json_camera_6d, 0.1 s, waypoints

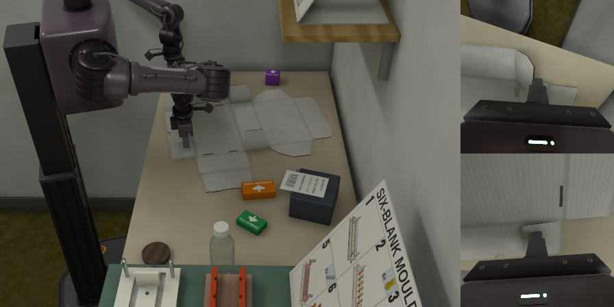R -153 -33 1855, 2 77 64, 18 62 -76, 0. L -210 -257 2047, 2 79 62, -18 -60 78, 0. Base. Camera 1174, -2 -77 -64
{"right": {"position": [-0.153, -0.033, 1.855], "rotation": [0.984, -0.129, 0.127, 0.180, 0.622, -0.762], "gripper": 0.000}, "left": {"position": [-0.210, -0.257, 2.047], "rotation": [-0.983, 0.128, -0.131, -0.182, -0.604, 0.776], "gripper": 0.000}, "base": [0.000, 0.000, 0.000]}

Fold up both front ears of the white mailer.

{"right": {"position": [-0.154, -0.024, 1.862], "rotation": [0.984, -0.129, 0.126, 0.180, 0.624, -0.760], "gripper": 0.000}, "left": {"position": [-0.201, -0.237, 2.016], "rotation": [-0.983, 0.128, -0.131, -0.181, -0.554, 0.813], "gripper": 0.000}, "base": [0.000, 0.000, 0.000]}
